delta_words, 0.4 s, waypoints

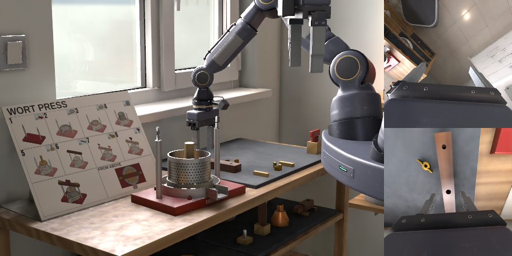R 33 417 1888, 0 100 0, -63 0 -78, 60. L 191 83 1038, 0 100 0, 12 0 -99, 110. Base. Camera 490, 0 18 98, 100 1 0

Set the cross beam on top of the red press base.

R left 1 down 45 near 1 tipaway 0 B500500500
